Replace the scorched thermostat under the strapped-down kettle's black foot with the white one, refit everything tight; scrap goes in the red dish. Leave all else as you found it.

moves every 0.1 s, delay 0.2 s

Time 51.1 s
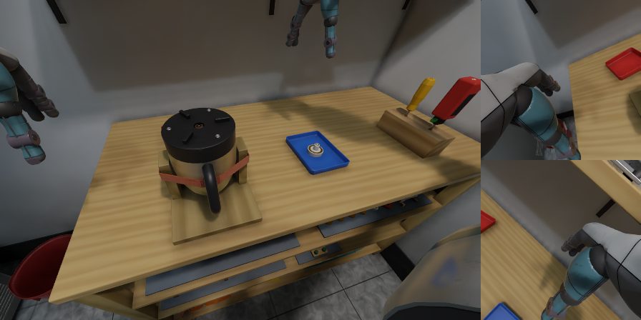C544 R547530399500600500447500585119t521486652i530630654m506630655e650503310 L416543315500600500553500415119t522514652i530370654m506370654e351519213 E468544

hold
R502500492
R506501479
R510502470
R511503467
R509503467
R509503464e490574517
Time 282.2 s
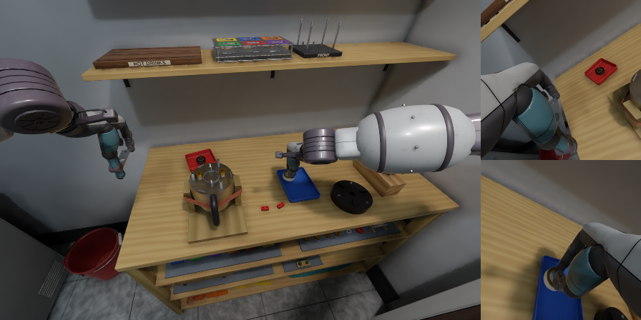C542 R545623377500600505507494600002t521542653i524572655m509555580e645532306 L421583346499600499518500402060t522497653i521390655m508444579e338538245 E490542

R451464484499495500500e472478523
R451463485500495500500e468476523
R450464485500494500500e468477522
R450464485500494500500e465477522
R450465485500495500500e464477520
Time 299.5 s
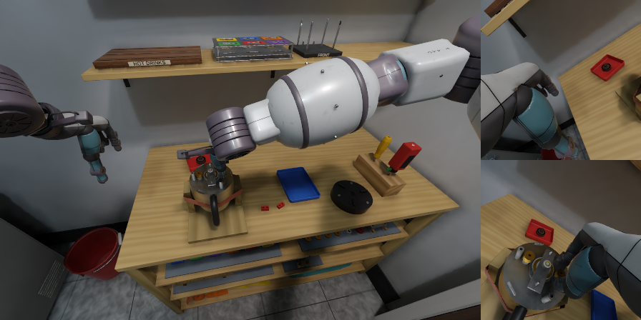C542 R485603355500600505482495598004t522540653i524575655m509554584e601517334 L411583344500600500518500402072t522505653i521380654m508446593e335538235 E490542

R500496500m500501497e500495499
R500495500e501495499
R500494500e501495499
R500492500m500501499e502495498 Le499500499
R499487501500499500500e504491497
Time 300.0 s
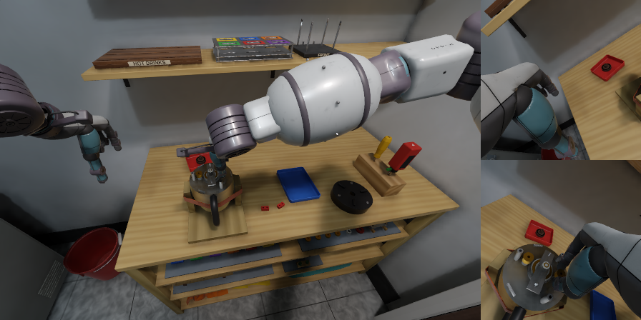C542 R485601355500600505482495598004t522540653i524575655m509555580e601515334 L411583344500600500518500402072t522505653i521380654m508446593e335538235 E490542

R498488502500494500500
R496496502500487500500 L500503499500500500500
R492498506500478500500 L500500501
R488499509500470501500e519500491
R487500511499465501500
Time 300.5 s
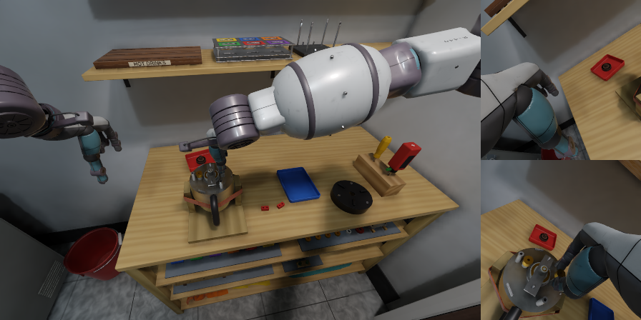C542 R484597356499600505469495595005t522540653i524575655m509556579e604514333 L411584344500600500518500402072t522505653i521380654m508446593e335538235 E490542

R487499511499464501500
R487501510499464501500e506497497
R487501510500466501500e498488499 L500500500
R489503509500474502500e494489501
R492503507500483502500e495494502
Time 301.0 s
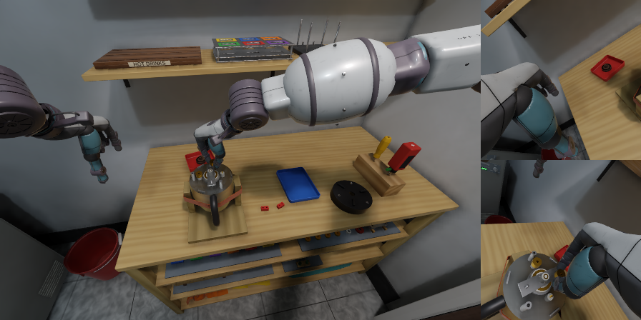C542 R477597361497600503420496560005t522540653i524575655m509556579e609513329 L411583344500600500518500402072t522505653i521380654m508446593e335538235 E490542

R497507502500491501500e497503503
Re500502500
hold
hold
hold
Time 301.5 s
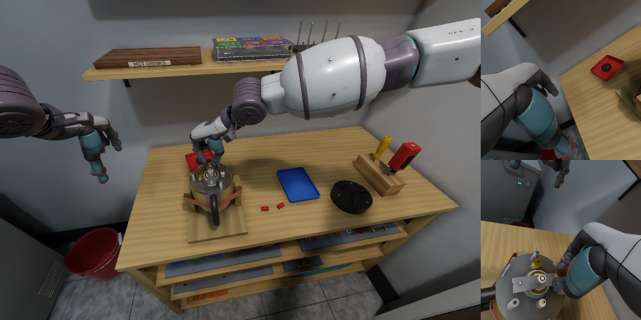C542 R474599363496600503409495541005t522540653i524575655m509556579e607511330 L411584344500600500518500402072t522505653i521380654m508446593e335538235 E490542

hold
R500501500
hold
R500501499
hold
hold
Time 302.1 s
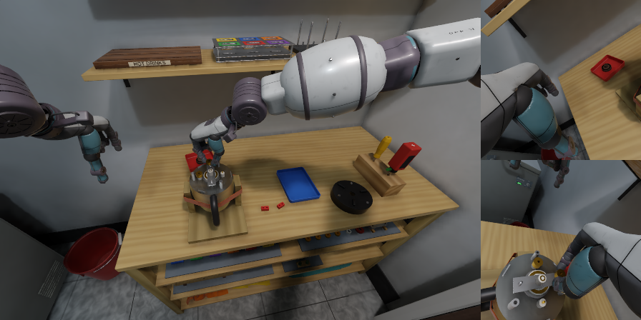C542 R474599363495600503409495541005t522540653i524575655m509556579e607511330 L411583344500600500518500402072t522505653i521380654m508446593e335538235 E490542

hold
R501500501499500500500
R502500501
R502501500
R501503500
R500504500
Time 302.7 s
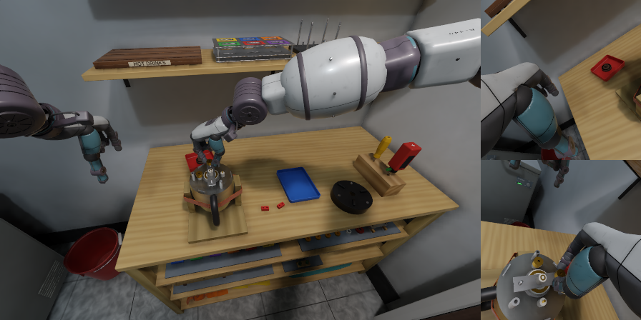C542 R475599363495600502409495541005t522540653i524575655m509556579e608511330 L411583344500600500518500402072t522505653i521380654m508446593e335538235 E490542

R500504500
R500503500
R500503500t502513496
hold
hold
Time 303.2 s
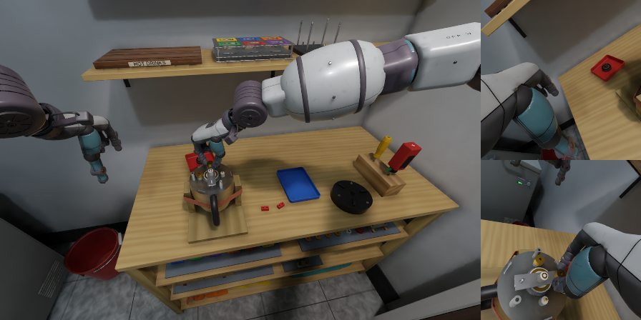C542 R475601363495600502409495541005t522541653i524575655m509556579e608512330 L411583344500600500518500402072t522505653i521380654m508446593e335538235 E490542

R500500500
hold
Rt501509498i501490497
Rt500503499i500497499
Rt500499500i500501500
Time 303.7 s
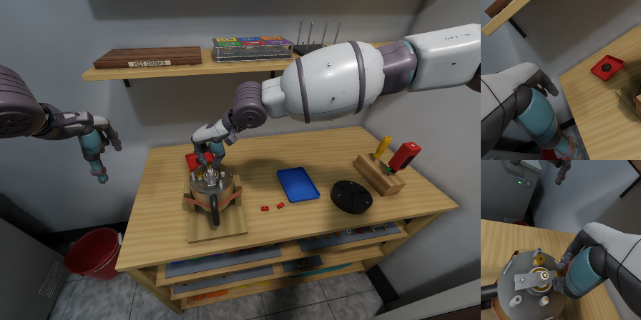C542 R475602363495600502409495541004t522541653i524575655m509556579e607512330 L411583344500600500518500402072t522505653i521380654m508446593e335538235 E490542

hold
Rt500499500i500501500
hold
Rt500499500
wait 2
R500490500500501500500
R499481498500504500500
R496482494500513500500e501500500
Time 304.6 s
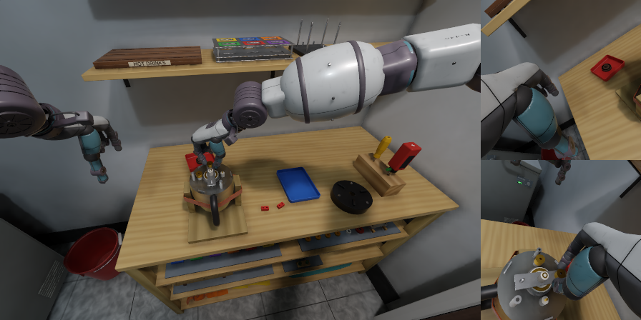C542 R475602363495600502409495541008t522538653i524578655m509556579e607512330 L411583344500600500518500402072t522505653i521380654m508446593e335538235 E490542

R493492490500522499500i500501500m500501504e497515505 Le500500500
R491499488500530499500t500499500m500500506e492528511
R489498487500536500500m500497507e480534516
R488501485501539500500i500501500m500499508
R488501484501540499500m500501505
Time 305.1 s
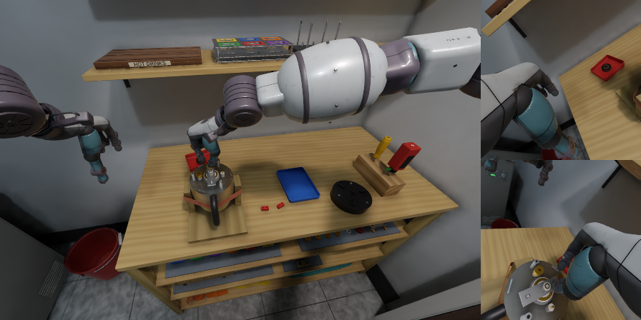C542 R473596360497600503424496565009t522538653i524578655m509556582e607517332 L411584345500600500518500402072t522505653i521380654m508446593e335539235 E490542

R489498486502534499500m500502504
R492504488501525499500m500500503e461498512
R496506493501515499500e473497507
Re487498503
R501503500t500499501m500500501
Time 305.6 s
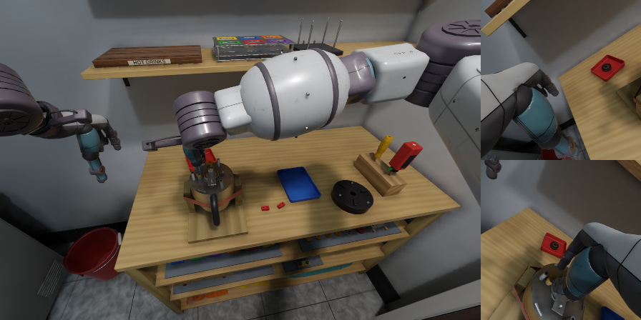C542 R468595352498600505476495597010t521538653i524579655m509555591e589522340 L411583344500600500518500402072t522505653i521380654m508446593e335538235 E490542

hold
hold
hold
R499506500499500500500
R500511500
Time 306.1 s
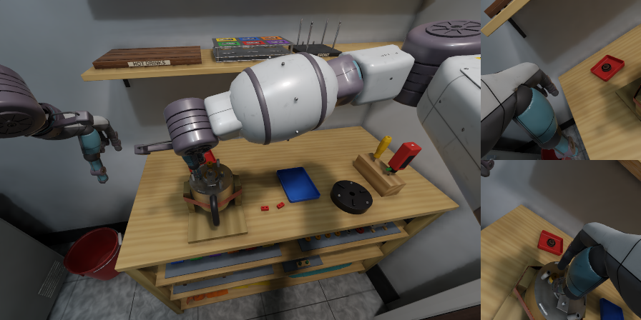C542 R467597352499600505481495598010t521537654i524579655m509555592e585522340 L411583344500600500518500402072t522505653i521380654m508446593e335538235 E490542

R500513500
R500510500
R500507500
R500505500
hold
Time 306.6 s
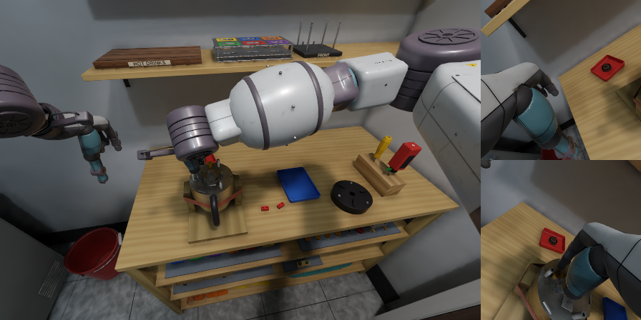C542 R467601352499600504481496598010t521537654i524579655m509555592e585525341 L411583344500600500518500402072t522505653i521380654m508446593e335538235 E490542

hold
hold
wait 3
R500499500
hold
hold
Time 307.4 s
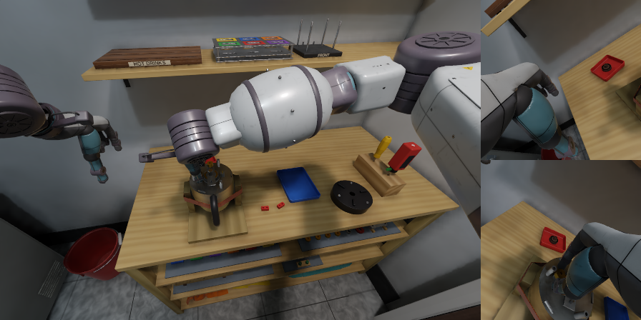C542 R467603352499600504481496598010t521537654i524579655m509555592e585526341 L411583344500600500518500402072t522505653i521380654m508446593e335538235 E490542

hold
Rt500505500i500497500
Rt500506500i500495500
Rt500506500
Rt500502499i500499499
Rt501507498i501494498m500500499
Rt501512496i502489496m500499496
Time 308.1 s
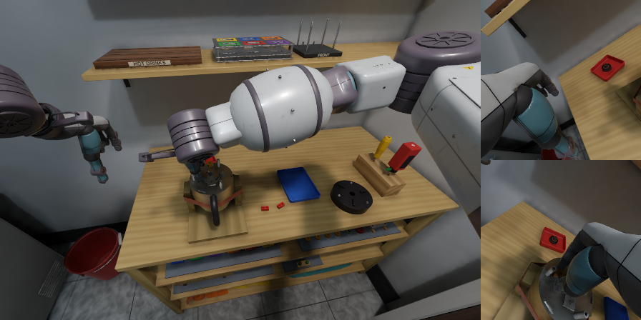C542 R467602352499600504481495598006t521540654i523577655m509555592e585526341 L411583344500600500518500402072t522505653i521380654m508446593e335538235 E490542

Rt501514496i502486496
Rm500500496
Rm500500496
Rm500500496
Rm500500496
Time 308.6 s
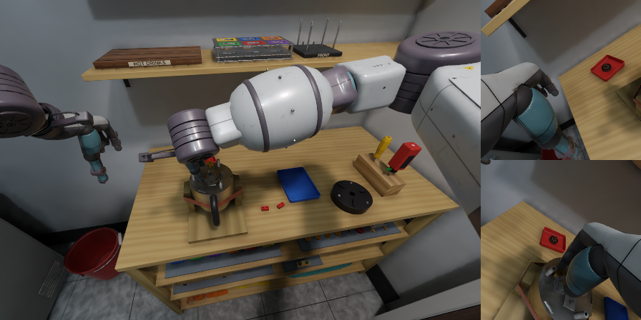C542 R467602352499600504481496598003t521541653i524576654m509554588e585526341 L411583344500600500518500402072t522505653i521380654m508446593e335538235 E490542

hold
Rm500500496
R500499501
R500497501t501514496m500500496
R500496500
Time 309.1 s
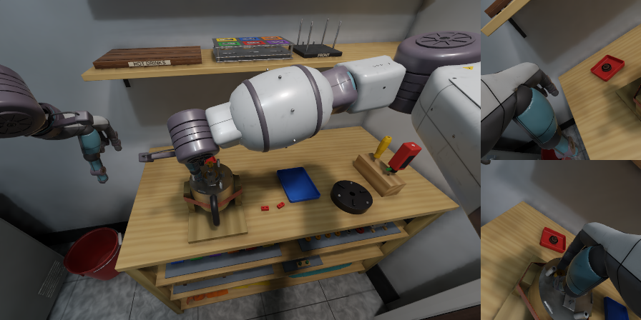C542 R467602352499600504481496598004t521541653i524576654m509554583e585526341 L411583344500600500518500402072t522505653i521380654m508446593e335538235 E490542

R500494500m500501498
R500493500e499492499
R500490500
R501490499500503500500
R503491498500508500500
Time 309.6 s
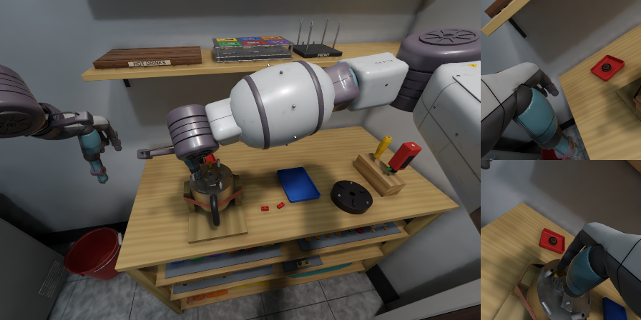C542 R467600352499600505481495598004t521541653i524576654m509555579e585524341 L411583344500600500518500402072t522505653i521380654m508446593e335538235 E490542

R506495495500516499500
R509498492500524499500e479498505
R511500490500530499500e475499506
R512500489500533499500e469489504
R513500489500533499500e466472500
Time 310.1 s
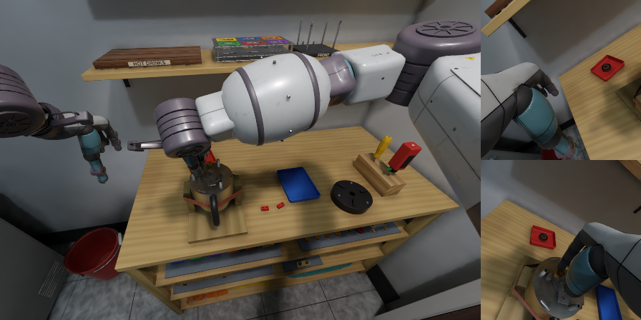C542 R470596350500600504502496600004t521541653i524576655m509555579e581522342 L411583344500600500518500402072t522505653i521380654m508446593e335538235 E490542

R513499490500532498500e464457496
R511502491500528498500e469459495
R507505494500520499500e474470495
R504505497500512499500e483481497
R503503499e491489497
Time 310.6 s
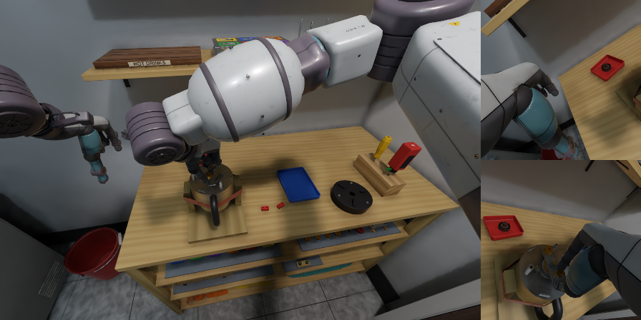C542 R476597345502600504555496584004t521541653i524576655m509555579e566509341 L411583344500600500518500402072t522505653i521380654m508446593e335538235 E490542

hold
hold
hold
hold
R500501500
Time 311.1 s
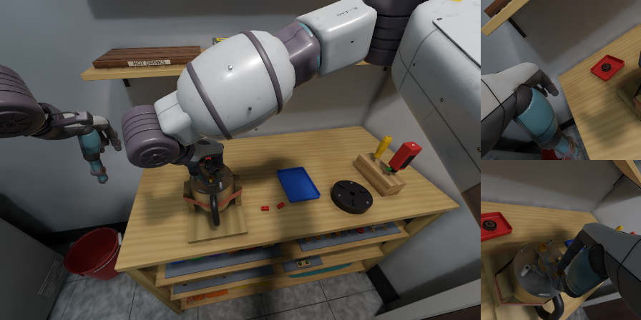C542 R478598344503600504563495577004t521541653i524576655m509555579e561503340 L411583344500600500518500402072t522505653i521380654m508446593e335538235 E490542

R500501500
hold
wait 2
R501501500
R501502500
R501503501
